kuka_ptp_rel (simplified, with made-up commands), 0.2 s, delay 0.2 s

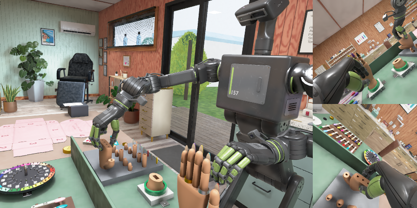R joints 70 36 -72 87 44 -72 54, 612 -171 921, 1 -1 -100, 100 -3 1, 21, tips 15 29 124, 24 64 125, 6 64 125, -10 40 62, -21 40 56. L joints 37 68 -72 135 -29 -49 93, 452 176 940, 63 -19 -75, -72 21 -66, 8, tips 15 -36 124, 21 -58 125, 4 -58 125, -12 -58 122, -28 -60 109. Torso joints 424. Camera 858 461 1218, -57 -80 -21, -82 57 6

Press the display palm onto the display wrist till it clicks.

R: PTP_REL {A1 1.53, A2 -0.78, A3 0.79, A4 1.40, A5 0.73, A6 -3.00, A7 0.64}
R: GRIP(6.0)
R: SET_little({little_x -0.3, little_y 0.1, little_z -0.9})
L: GRIP(7.5)
